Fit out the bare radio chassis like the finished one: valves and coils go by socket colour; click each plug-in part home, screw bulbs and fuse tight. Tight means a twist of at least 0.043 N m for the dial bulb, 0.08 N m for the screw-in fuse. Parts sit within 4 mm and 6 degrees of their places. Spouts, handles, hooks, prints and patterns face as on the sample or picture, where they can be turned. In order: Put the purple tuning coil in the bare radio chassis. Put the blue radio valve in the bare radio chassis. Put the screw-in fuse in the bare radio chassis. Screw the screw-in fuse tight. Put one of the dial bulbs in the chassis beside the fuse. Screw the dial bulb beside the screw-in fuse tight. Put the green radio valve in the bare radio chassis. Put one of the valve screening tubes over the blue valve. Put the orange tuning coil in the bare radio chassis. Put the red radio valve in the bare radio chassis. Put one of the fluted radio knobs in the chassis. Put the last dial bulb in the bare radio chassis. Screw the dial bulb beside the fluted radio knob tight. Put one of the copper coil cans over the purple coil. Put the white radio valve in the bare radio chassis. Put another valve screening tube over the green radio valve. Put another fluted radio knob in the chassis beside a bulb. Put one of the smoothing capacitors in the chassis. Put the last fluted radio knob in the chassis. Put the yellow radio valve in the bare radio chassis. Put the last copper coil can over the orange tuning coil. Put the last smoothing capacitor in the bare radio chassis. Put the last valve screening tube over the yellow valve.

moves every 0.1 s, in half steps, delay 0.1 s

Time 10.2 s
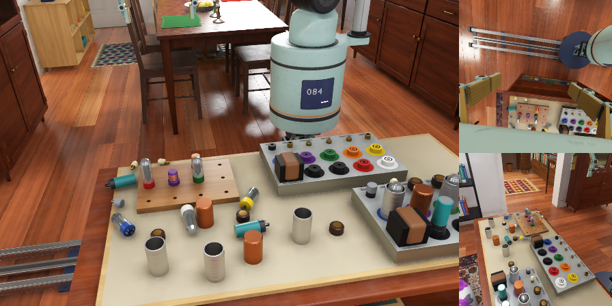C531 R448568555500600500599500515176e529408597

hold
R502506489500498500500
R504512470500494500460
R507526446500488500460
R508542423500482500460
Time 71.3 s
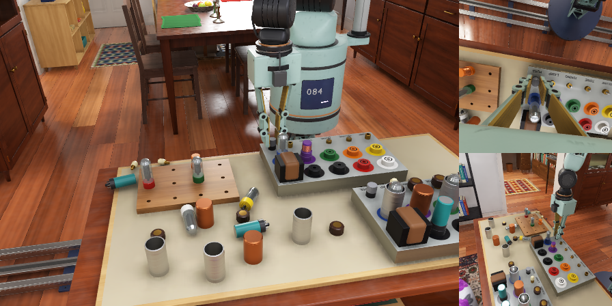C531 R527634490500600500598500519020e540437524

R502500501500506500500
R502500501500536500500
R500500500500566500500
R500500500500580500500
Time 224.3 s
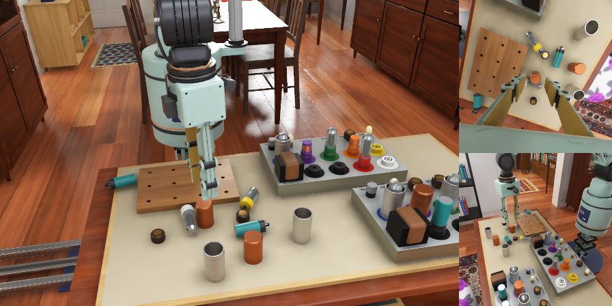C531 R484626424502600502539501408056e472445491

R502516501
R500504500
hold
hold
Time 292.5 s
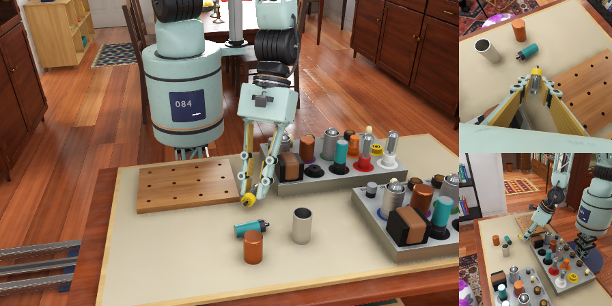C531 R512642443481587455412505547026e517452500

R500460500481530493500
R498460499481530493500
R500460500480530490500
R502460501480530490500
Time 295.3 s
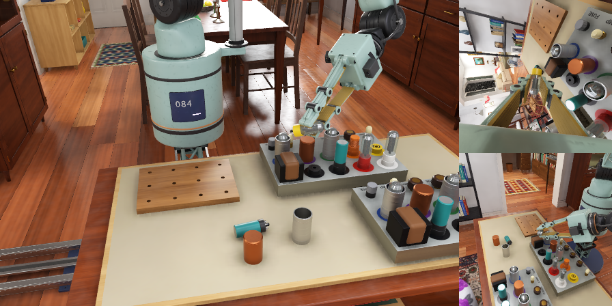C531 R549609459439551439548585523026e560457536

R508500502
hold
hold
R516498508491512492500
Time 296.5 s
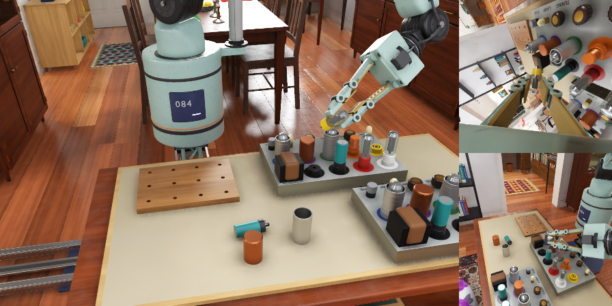C531 R567608467428546448565571472026e573469540

R541500517477524488500
R542498520477524488500
R543498518477526488500
R543498518476526490500
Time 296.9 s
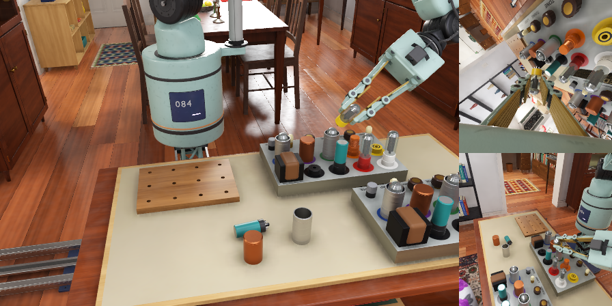C531 R576607472422545456563557447026e578475541

R543498518476526490500
R544502519476526490500
R544504519477526491500
R544510519476526493500
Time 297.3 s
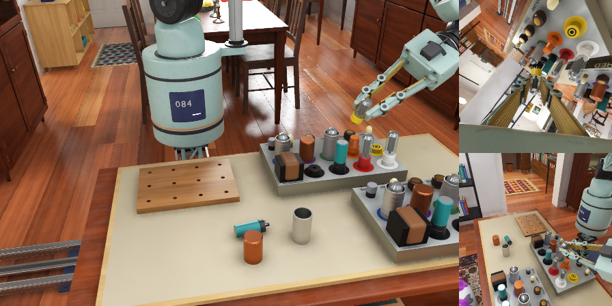C531 R586607476418544464554540426026e583483541

R544514519476526493500
R543522518476526493500
R539528516476526493500
R531538514475528495500
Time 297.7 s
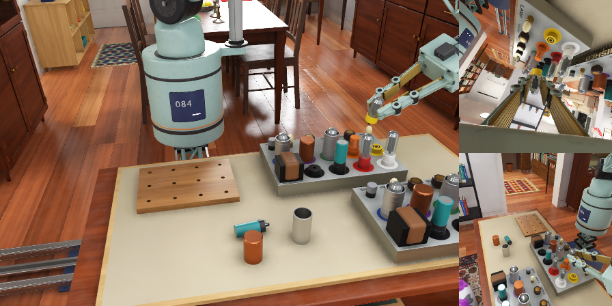C531 R596610480414544474539522411026e589494540

R523546512477526496500
R515548506480522498500
R507542504483520497500
R501534498489512498500
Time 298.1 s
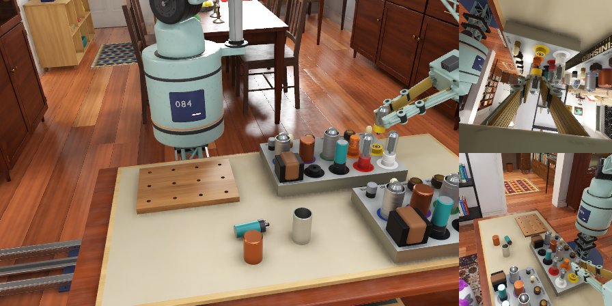C531 R602619483411543483521505402026e594508537

R498528499
R498516499
hold
R500500500
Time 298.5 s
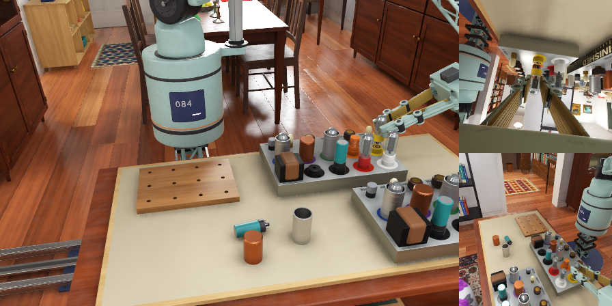C531 R602625483411543486515500401026e595514535

hold
hold
hold
R500506500500502500500
R499514502
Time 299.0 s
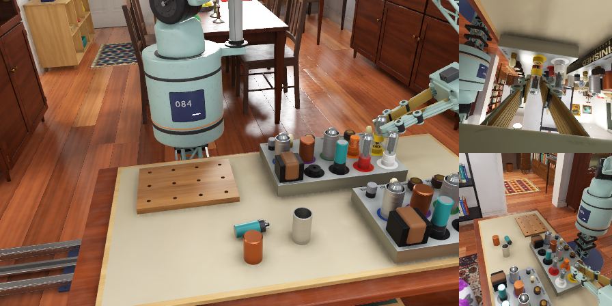C531 R602625483411543486516500401026e595514535

R498516499
R500514500
R500508500
hold
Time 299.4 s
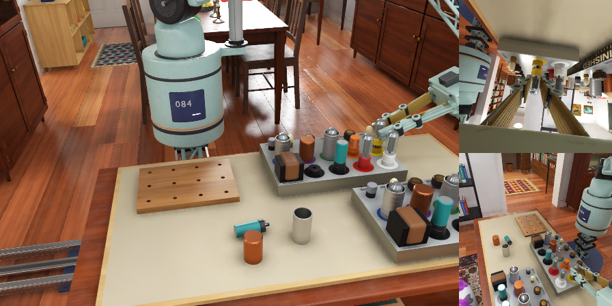C531 R602628483411543487515500401026e595516534

R500502500499500497500
hold
hold
R500512500
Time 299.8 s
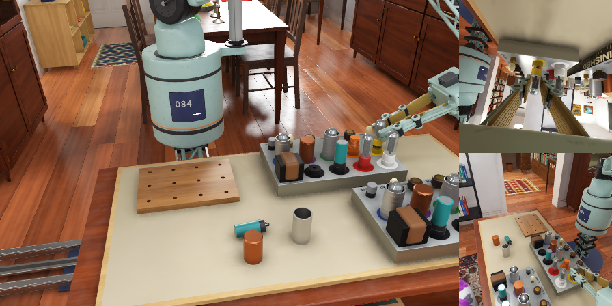C531 R602628483411543487515500401026e595516535

R498520499
R498524499
R498524499
R498518499
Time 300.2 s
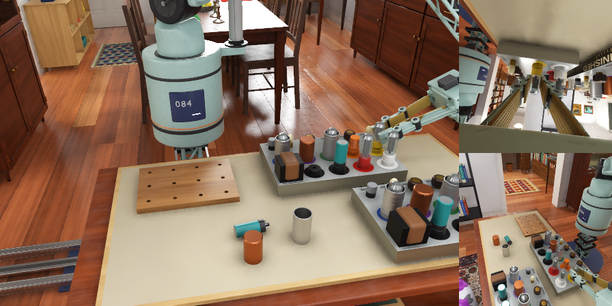C531 R602630483411543487514500401026e596518534

hold
hold
R498508499
R500500500
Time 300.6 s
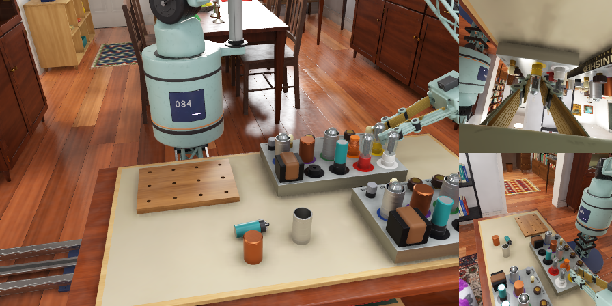C531 R602630483410543487514500401026e596519534

R500498500
hold
hold
hold
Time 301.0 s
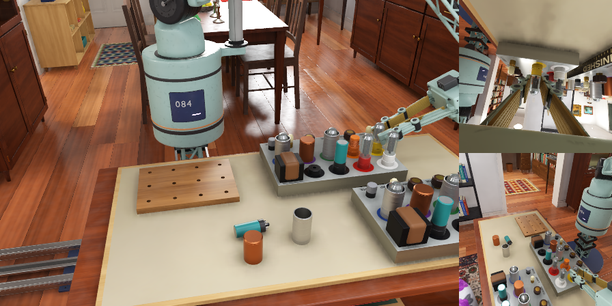C531 R602630483411543487515500401026e596518534

hold
R503496499
hold
hold
R503496499500500500512
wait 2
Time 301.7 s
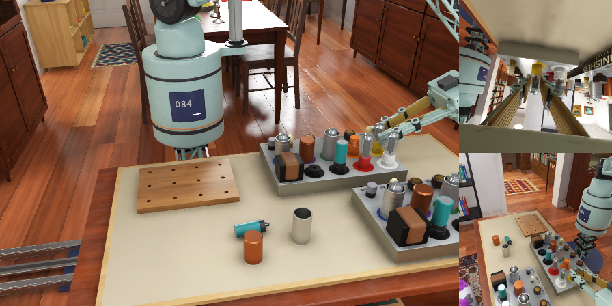C531 R602630483411543487514500401032e596518534

hold
R500488500
R499466502
R497438498499498497517
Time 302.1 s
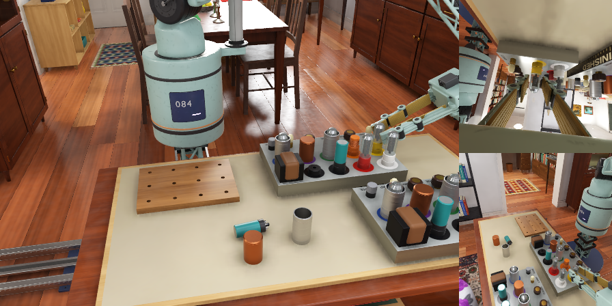C531 R602628483411543487514500401039e595517534

R492416493502496492500
R477418477506494485500
R449442453510492480500
R430474435512490477500
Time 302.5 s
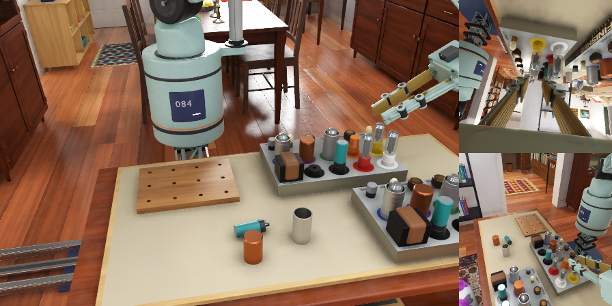C531 R598612480415551484519502402039e589499536

R422496428511490474500
R423508426511490474500
R423514426511490474500
R422514428511490474500
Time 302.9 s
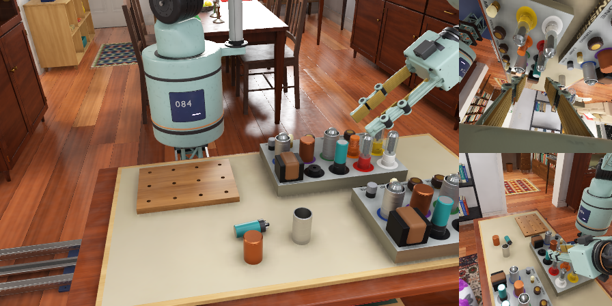C531 R581611464427566483527506404056e572478528

R422512428509490473500
R421512425509488473500
R421512425511488474500
R422512428510488476500
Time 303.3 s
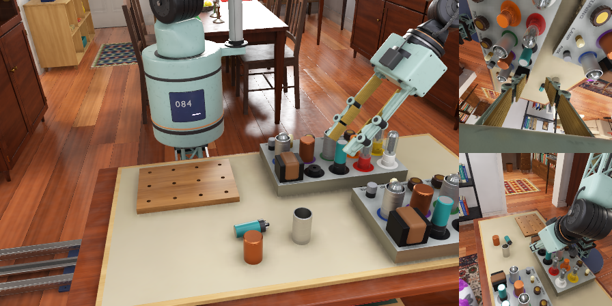C531 R563614447442580484536508407056e553464518

R422512428508488475500
R422512428508490475500
R421512425509490473500
R422514428509488473500
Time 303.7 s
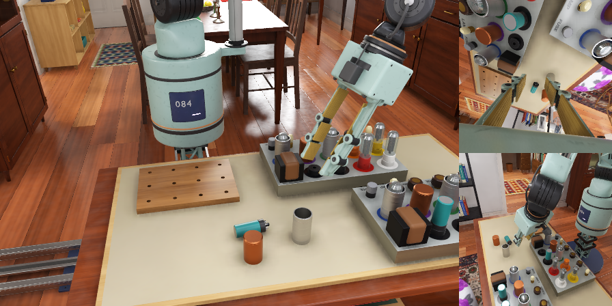C531 R546617431458590487545508411056e534456507

R420512427508488475500
R420512427508490475500
R420514427508490475500
R420512427508488475500
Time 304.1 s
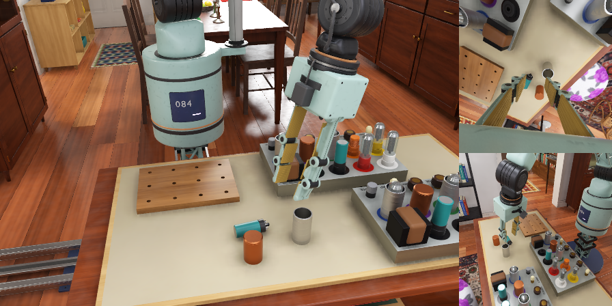C531 R529620415477597493553506415056e513454496

R423512426508488475500
R430518435507490476500
R442530449507492481500
R464536467504494486500
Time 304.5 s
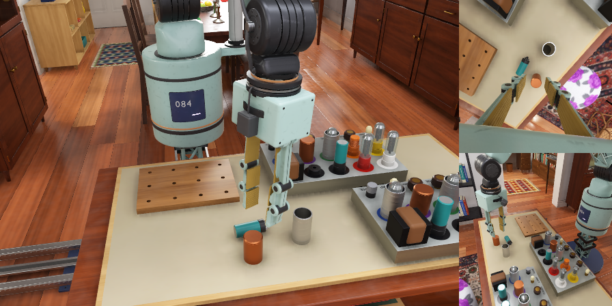C531 R513624400495600499560502420056e494458485

R488534486500496493500
R498522499
R503510502
hold
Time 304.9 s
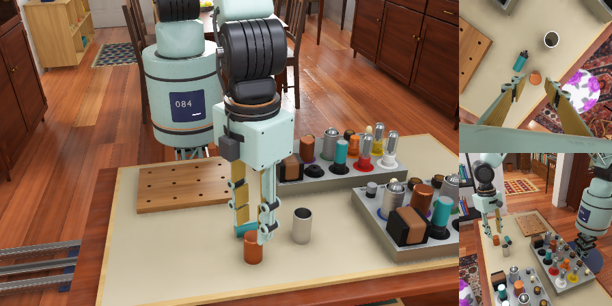C531 R510630397500600501563500422056e488463478

hold
R500500500
hold
hold
R500514500501500498500
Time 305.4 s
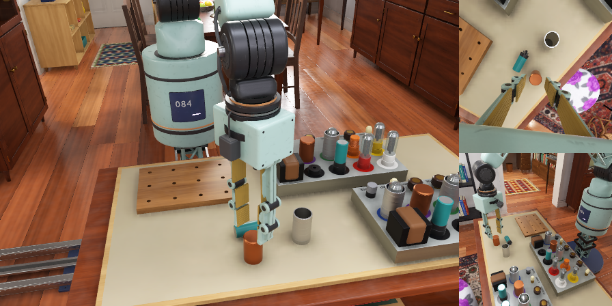C531 R510630397500600500562500422056e488463479

R500528500
R499536497
R500534500
R500528500
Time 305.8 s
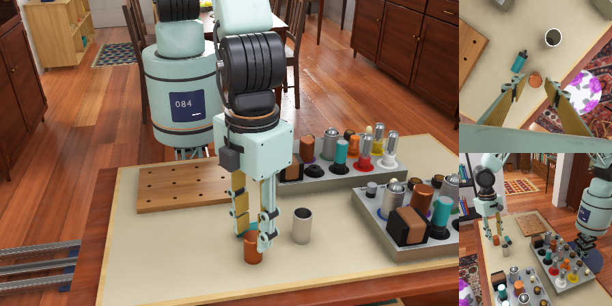C531 R510636397500600501562500422056e488466476

R500520500
R500510500
hold
hold
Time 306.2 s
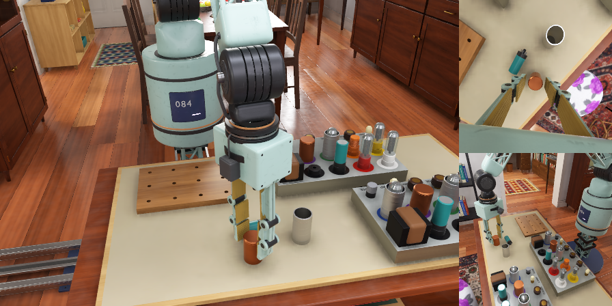C531 R510640397500600500562500422056e489469474

R500498500500500500473
hold
hold
hold
hold
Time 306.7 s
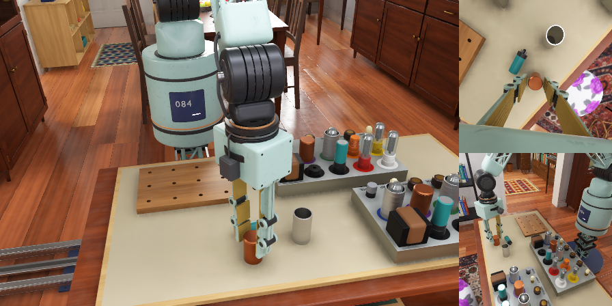C531 R510639397500600500562500422041e489469474

hold
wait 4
R498502499
hold
hold
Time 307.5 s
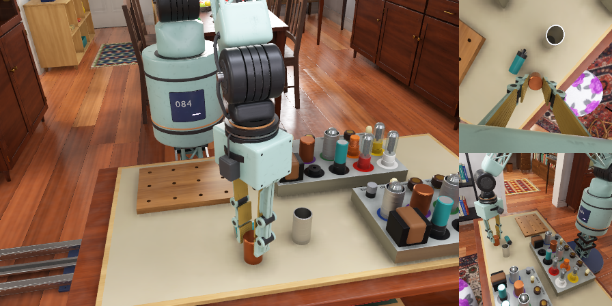C531 R509640397501600500562500422038e489469474

hold
R501480503
R503454507500498500500
R515428518500496500500
R530418532
